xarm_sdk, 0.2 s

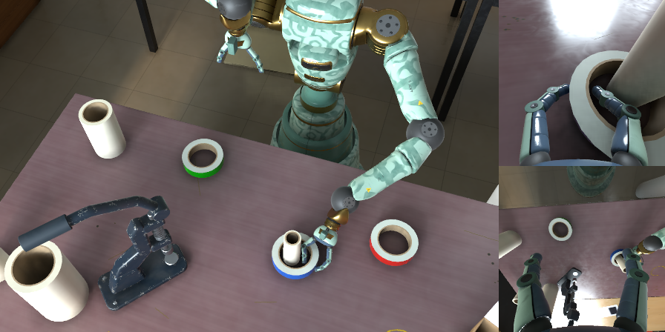R 340 -110 1150, 0 0 -100, 0 100 0, 83, tips 0 -50 96, 0 49 97. L 603 146 815, 84 -21 -50, -25 -97 0, 22, tips 0 16 95, 0 -17 96. Camera 1111 238 2025, -50 -23 -84, -34 94 -5
right.set_servo_cartesian([340.3, -109.9, 1149.5, -179.9, -0.1, -179.9])
right.set_gripper_position(850)
right.move_thumb(0.0, -49.5, 96.4)
right.move_index(0.0, 49.0, 96.9)
left.set_servo_cartesian([602.5, 146.1, 814.8, -179.9, -60.1, -14.3])
left.set_gripper_position(229)
left.move_thumb(0.0, 16.2, 95.1)
left.move_index(0.0, -17.1, 96.1)

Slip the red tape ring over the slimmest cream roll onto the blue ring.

right.set_servo_cartesian([340.5, -109.9, 1149.4, -179.9, 0.0, -179.9])
left.set_servo_cartesian([602.7, 146.2, 817.8, -179.9, -60.1, -14.3])
left.set_gripper_position(227)
left.move_thumb(0.0, 16.0, 95.2)
left.move_index(0.0, -17.3, 96.1)
